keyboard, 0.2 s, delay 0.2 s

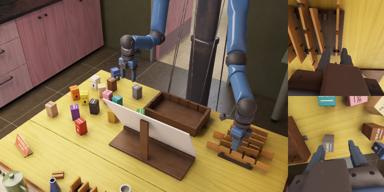R -88 924 1420, -1 100 0, -84 0 54, 62. L 420 980 944, 0 100 0, -67 0 -75, 28. Base. Camera 1074, 0 60 80, 100 0 0

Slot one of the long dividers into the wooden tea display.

L> d1 f1 s1 q1
